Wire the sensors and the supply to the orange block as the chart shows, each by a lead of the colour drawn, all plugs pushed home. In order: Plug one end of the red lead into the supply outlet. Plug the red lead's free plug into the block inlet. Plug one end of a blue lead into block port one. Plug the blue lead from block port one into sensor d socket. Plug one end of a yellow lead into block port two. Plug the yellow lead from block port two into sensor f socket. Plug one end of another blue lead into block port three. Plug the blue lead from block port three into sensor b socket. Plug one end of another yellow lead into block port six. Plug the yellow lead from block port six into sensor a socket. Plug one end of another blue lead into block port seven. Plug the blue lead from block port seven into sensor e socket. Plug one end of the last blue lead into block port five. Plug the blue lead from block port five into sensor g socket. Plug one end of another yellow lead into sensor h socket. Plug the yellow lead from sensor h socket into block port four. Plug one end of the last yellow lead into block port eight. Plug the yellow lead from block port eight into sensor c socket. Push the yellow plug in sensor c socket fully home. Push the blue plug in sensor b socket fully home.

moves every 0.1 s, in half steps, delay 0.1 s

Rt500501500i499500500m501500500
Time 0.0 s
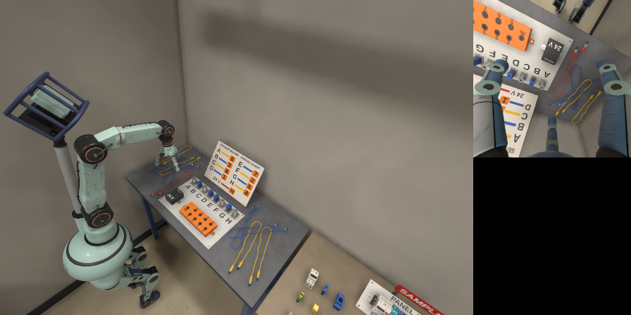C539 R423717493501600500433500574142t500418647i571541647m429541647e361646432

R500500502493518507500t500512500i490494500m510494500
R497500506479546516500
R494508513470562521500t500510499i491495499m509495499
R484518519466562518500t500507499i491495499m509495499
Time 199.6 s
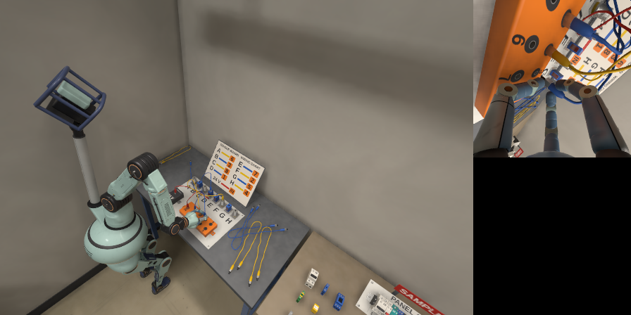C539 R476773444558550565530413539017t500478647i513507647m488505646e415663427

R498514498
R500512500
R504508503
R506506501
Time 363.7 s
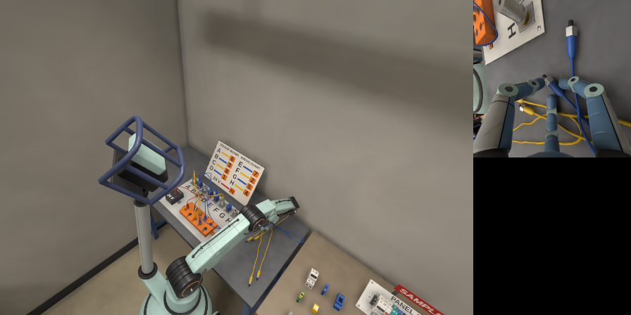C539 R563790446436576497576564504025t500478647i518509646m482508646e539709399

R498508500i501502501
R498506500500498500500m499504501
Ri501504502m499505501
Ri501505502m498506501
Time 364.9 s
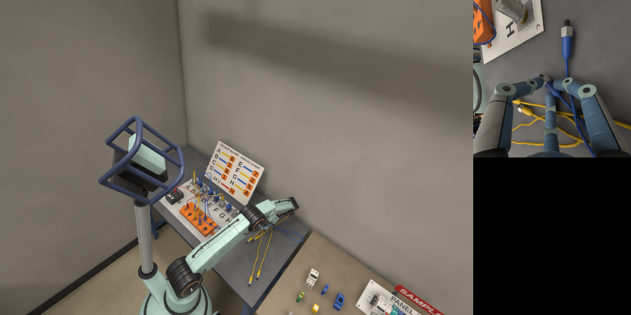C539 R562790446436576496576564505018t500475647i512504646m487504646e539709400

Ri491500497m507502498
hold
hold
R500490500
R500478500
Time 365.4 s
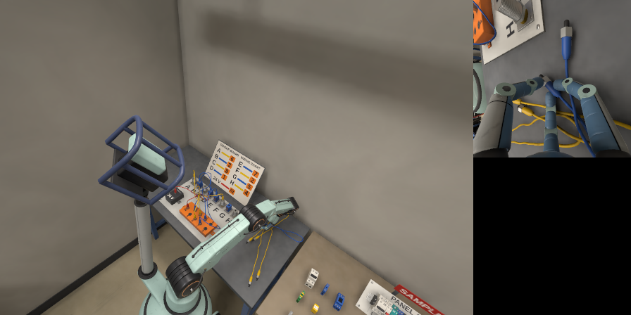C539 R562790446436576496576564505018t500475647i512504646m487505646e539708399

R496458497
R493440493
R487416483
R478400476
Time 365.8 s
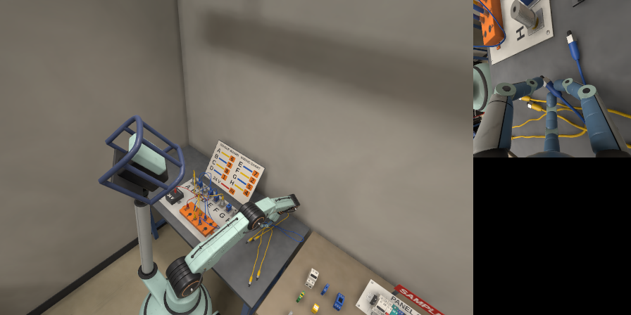C539 R561780445436577496576564505019t500475647i512505646m487507646e536699397

R469390468
R464390463
R457398457
R450410450
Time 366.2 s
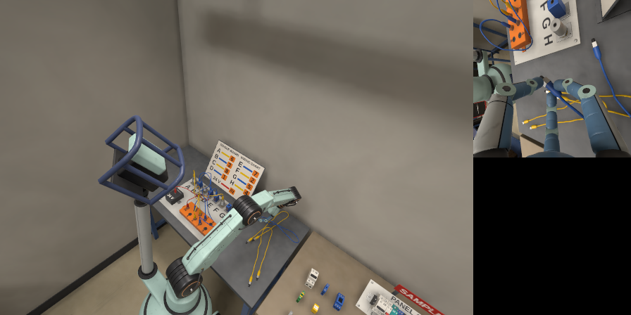C539 R555759438436577497577564505019t500475647i512505646m487507646e529683391

R442432438
R440456438
R464472465
R493482495
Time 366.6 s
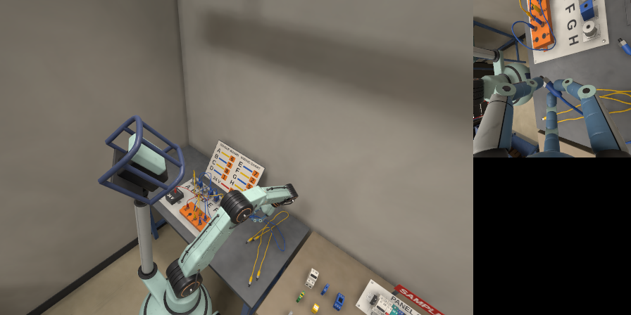C539 R542743425436577497577564505019t500475647i512505646m487507646e515664380

R505492507498500502500
hold
hold
hold
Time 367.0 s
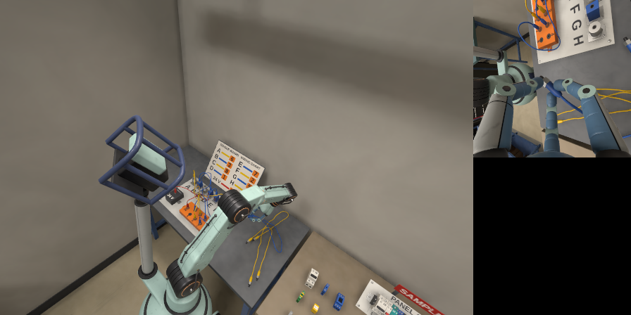C539 R543741425436576496576564504019t500475647i512505646m487507646e515665380

R500500500
B497500500
B487501500
B471503500
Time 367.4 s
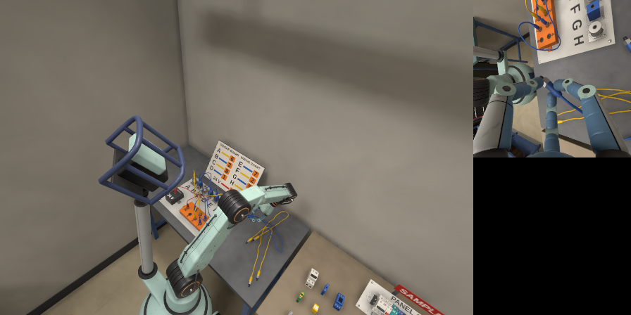C539 R542741425436576496576565504019t500475647i512505646m487507646e514665379

B457504500
B449504500
B449504500
B456503500
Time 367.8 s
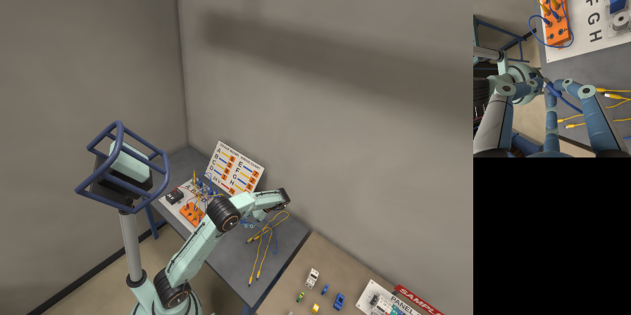C539 R528741412436576496576564504019t500475647i512505646m487507646e499665365

B469502500
B486501500
hold
hold
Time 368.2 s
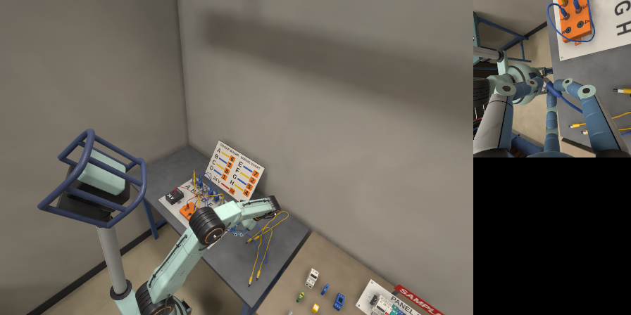C539 R519740403436577497577564505019t500475647i512505646m487507646e492665359

hold
hold
hold
hold
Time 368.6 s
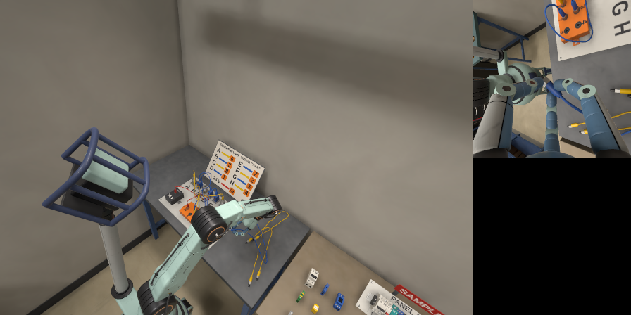C539 R520741404436576496576564504019t500475647i512505646m487507646e493665359

hold
hold
R498498500508492477500
R496498501517484452500
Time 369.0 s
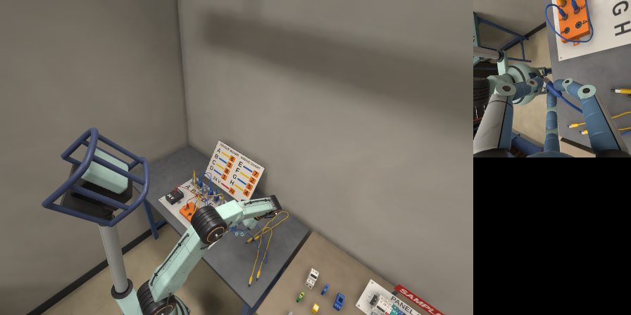C539 R520741404437578496578563505019t500475647i512505646m487507646e490663358

R491498504521482443500
R494500513520482445500
R498506534517484450500
R498512555516486456500
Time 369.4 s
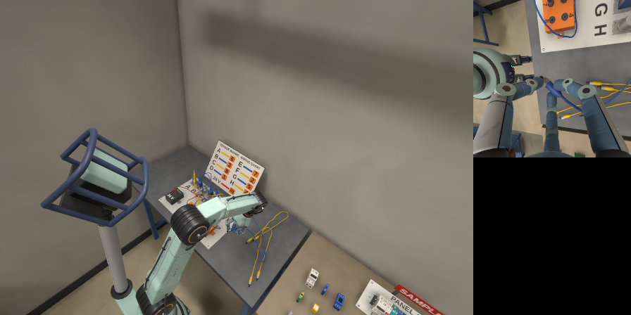C539 R520742407473596504594525524019t500475647i512505646m486507646e474652350

R490516577516486456500
R477518593516488458500
R454516595515488462500
R435512588512490466500
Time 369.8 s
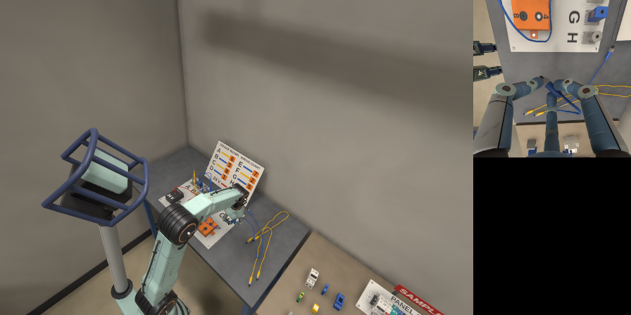C539 R517745425504599514593492535019t500475647i512505646m486507646e467650351

R417506572512490470500
R404502559511492474500
R396500548510492477500
R395500539510492479500
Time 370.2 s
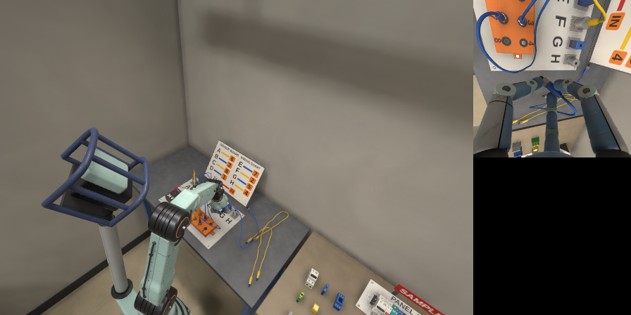C539 R499746440524594523586468540019t500475647i512505646m486507646e460649351

R392500535508494481500
R391502531508494481500
R391508529508492479500
R393514527508492477500
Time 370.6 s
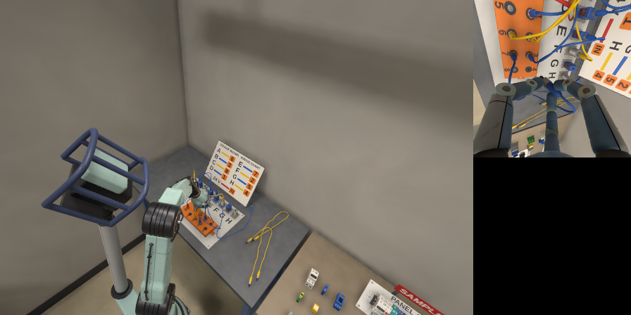C539 R478746447535589529579455541019t500475647i512505646m486507646e456649352

R400530524511492472500
R411548520512490468500
R441568511513488464500
R475582503515486464500
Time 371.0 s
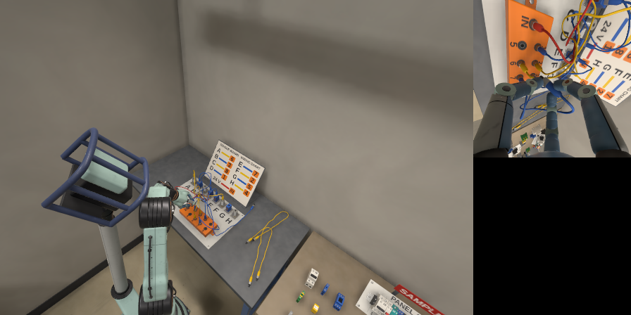C539 R456752452551577539564436542019t500475647i512505646m486507646e447652362

R492576501510490477500
R498560500
R502540500
R502526498
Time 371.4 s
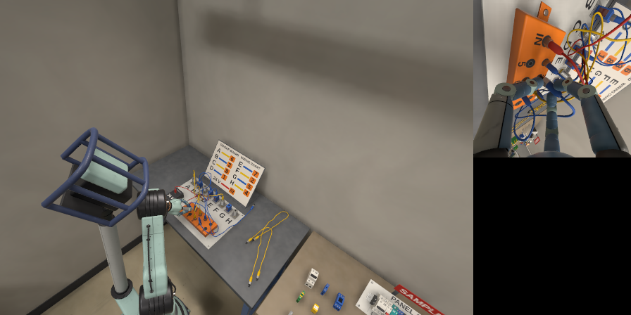C539 R452769453561564547549423541019t500475647i512505646m486507646e439661376

R500514498
hold
hold
hold
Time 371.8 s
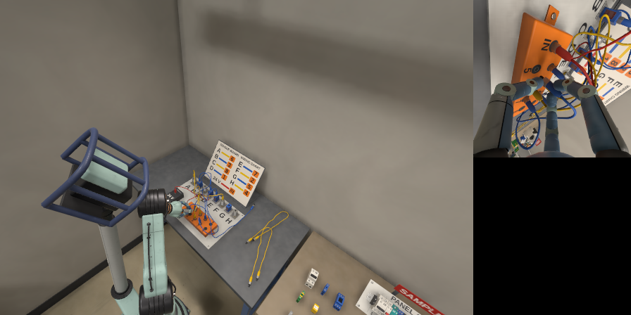C539 R453771453560564547550423541019t500475647i512505646m486507646e439661377

hold
hold
hold
R502500502
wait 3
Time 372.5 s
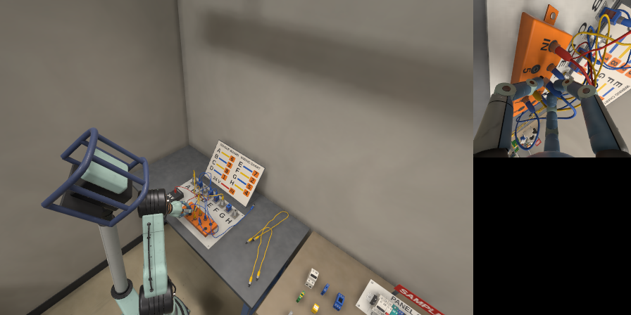C539 R453771453560564547550423541019t500475647i512505646m486507646e439661377

R496504499504500501500
R492508501508500501500
R489510502508500501500
R489508502508500503500
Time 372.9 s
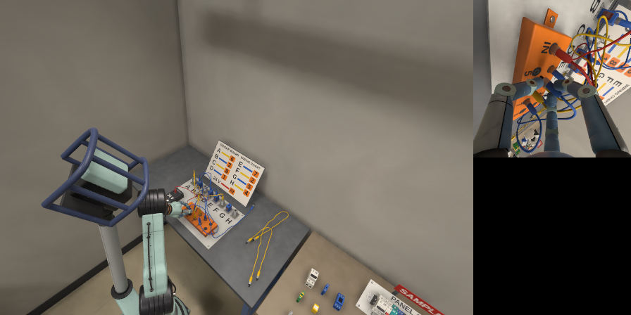C539 R451773454560563550550422538019t500475647i512505646m486507646e438662378

R494508501
R498510500
R502510500
R506506501
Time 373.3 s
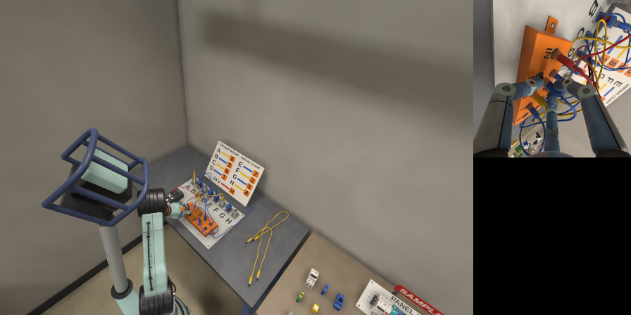C539 R450774454559563551551422536019t500475647i512505646m486507646e438663379

R506506499
R506506499
R502504500
R500504500
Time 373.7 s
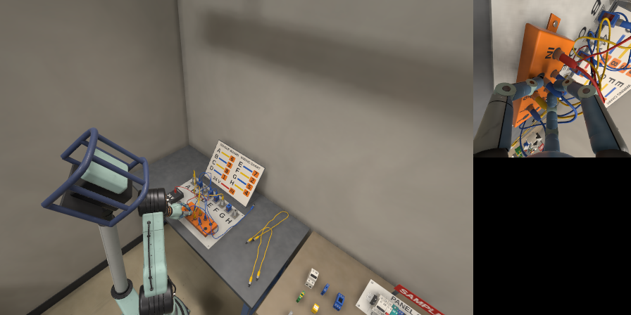C539 R452776454559563551551422536019t500475647i511505646m486507647e438664380

hold
hold
R500502500
hold
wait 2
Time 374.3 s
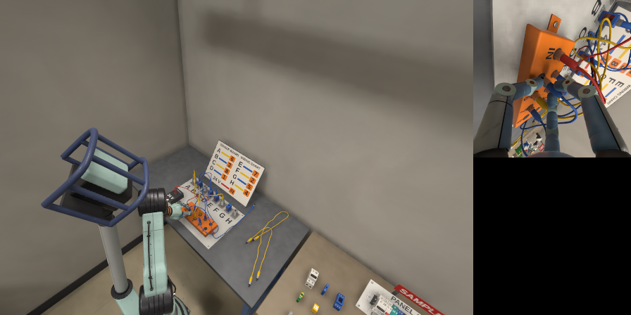C539 R451776454559563551551422536019t500475647i511505646m486508647e438664380

hold
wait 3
R500498500
R500494500
R502494500502500498500
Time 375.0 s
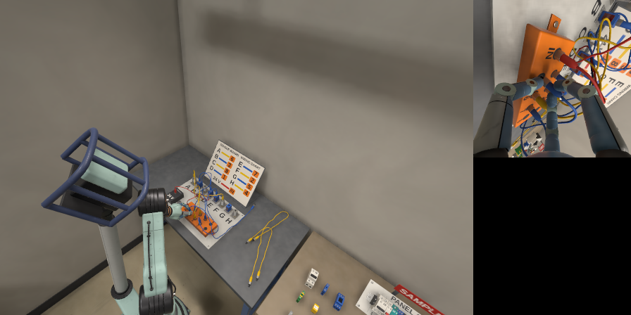C539 R451775454559563551551422536019t500475647i511505646m486507647e438663380

R502496500504500499500
hold
R500502500
R500506500
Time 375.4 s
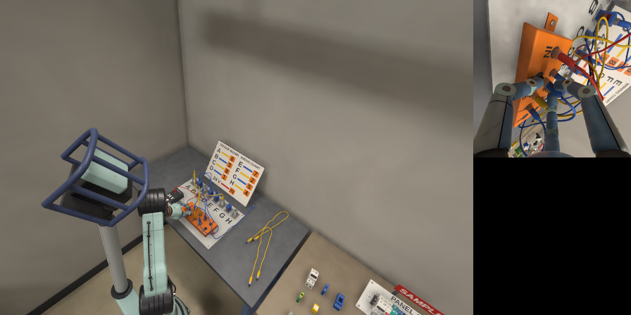C539 R452775454559561552551421535019t500475647i511505646m486507647e438663380

R500506500
R500506500
R500508500
R502508500
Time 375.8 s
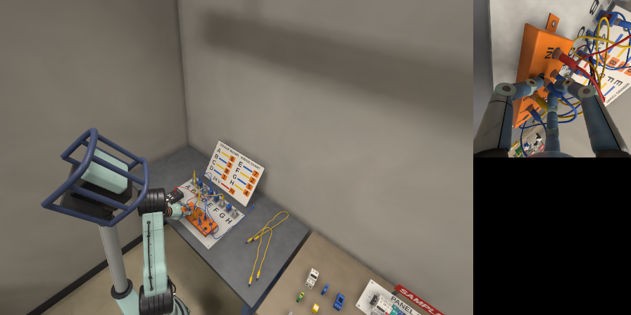C539 R452776454559561552551421535020t500475647i511506646m486509647e438664380

R502508500
hold
R500506500
hold
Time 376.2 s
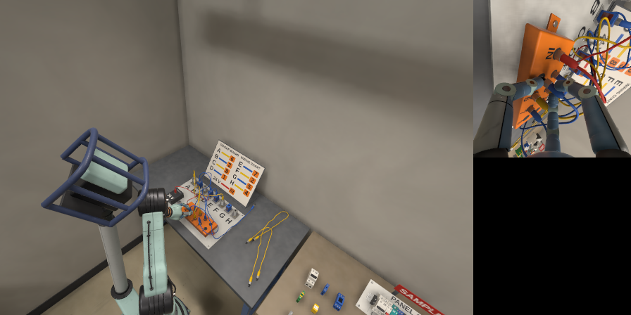C539 R452776454559561552551421534020t500475647i511507646m487510647e437664381

hold
hold
hold
hold
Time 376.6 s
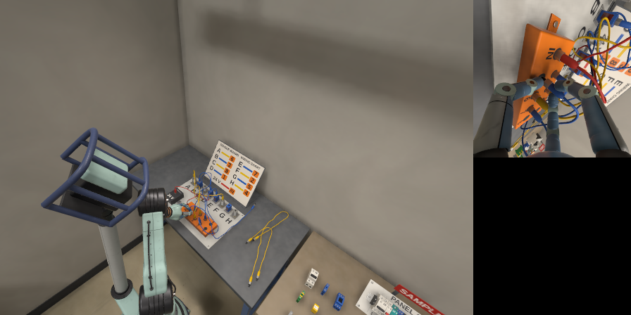C539 R452776454559561552551421534020t500475647i511507646m487510647e437664381

hold
hold
hold
hold
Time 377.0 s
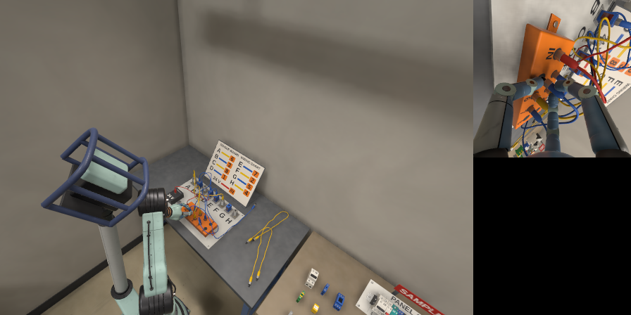C539 R452776454559561552551421534020t500475647i511507646m487510647e437664381

hold
hold
hold
R502498500
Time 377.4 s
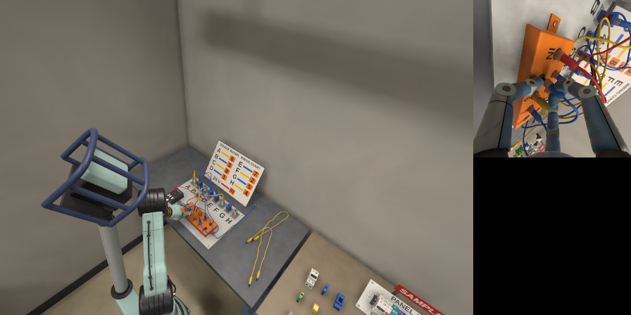C539 R452776454559561552551421534020t500475647i511507646m487510647e437664381

R500494500
R496494499501500496500
R492496499501500492500
R494500499
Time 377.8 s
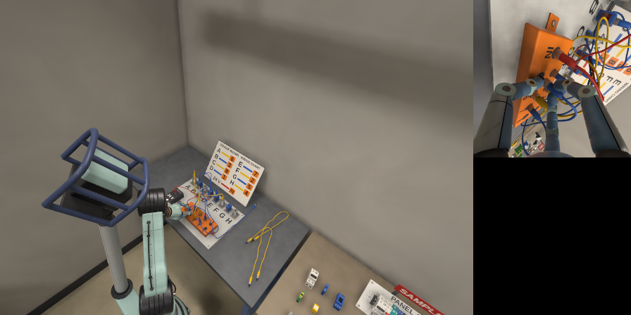C539 R451775453561559552549420534019t500475647i511505646m486508647e436664381

R498504500
R502506498
R500506498
R500506500
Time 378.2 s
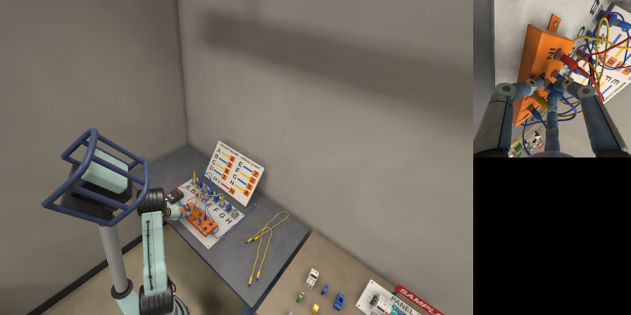C539 R451776453561559553548419534019t500475647i511505646m486508647e436665382

R500506500
R500506500
R500506500
hold
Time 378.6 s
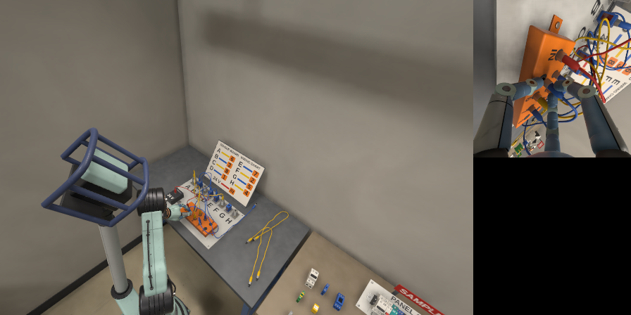C539 R451777453561559553548419534020t500475647i511506646m486509647e436665382

hold
hold
hold
hold
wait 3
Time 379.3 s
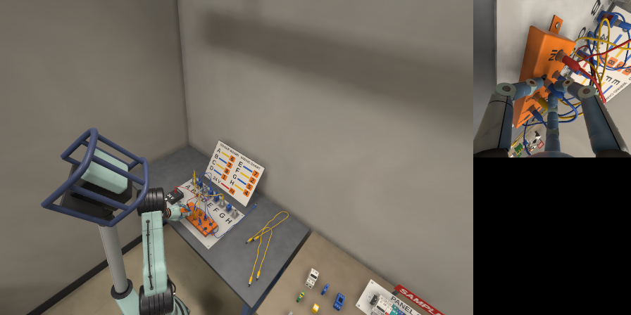C539 R451777453561559553548419534020t500475647i511506646m486509647e436665382

hold
R500504500493500505500
R500502500488500512500
R500502500487500516500
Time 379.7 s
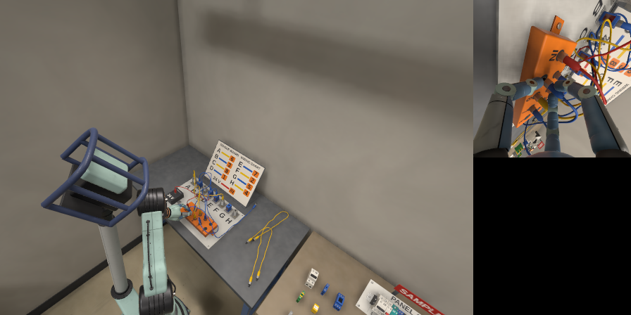C539 R451777453559563550551423537020t500475647i511506646m486510647e437664381

R500504500487500518500
R500506502489500514500
R500508502
R498508500497500504500
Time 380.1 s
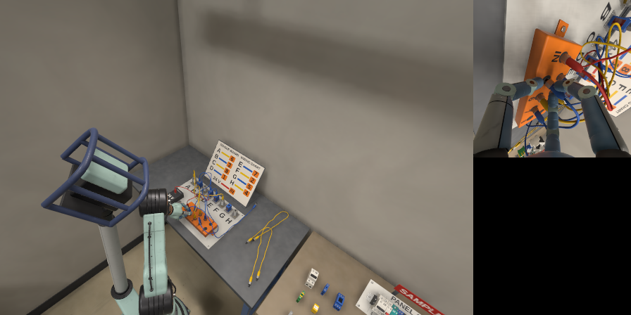C539 R450778453553571546557430542018t500476646i510506646m487509647e440662379

Ri493498497
Rt500497501i491497496
Ri489496495
Rt500496501i488496495
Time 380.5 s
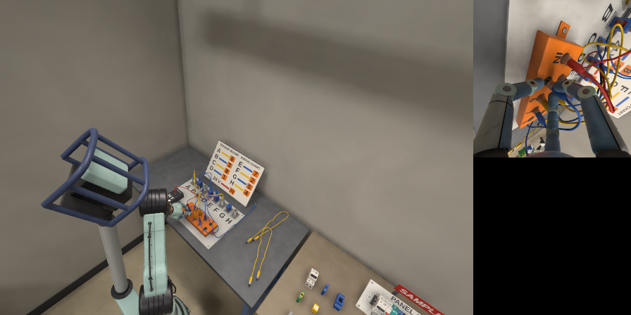C539 R450778453553572545558431543017t500477646i509505646m487509647e440662379

Rt500495501i489496495m507498497
Rt500494502m507499497
hold
Rt500499500i492497496m506499497
R500502500498500502500t500499500i497499499m502500499
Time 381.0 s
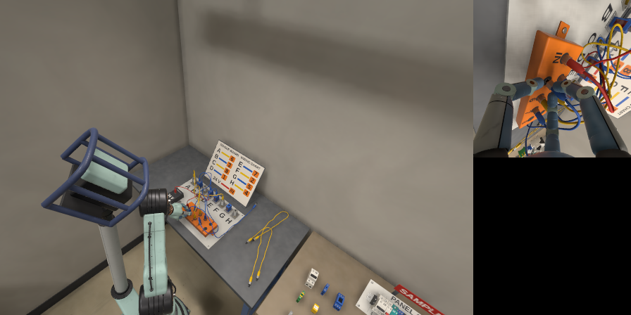C539 R450778453553572545558431543017t500476646i509505646m486509647e440662379

R502498500495502505500i501501500m499500500
R504496501486506520500t500496500i503502500m497501500
R506494503475510534500t500497500i504502500m497502500
R507492505467512545500t500500501i503502500
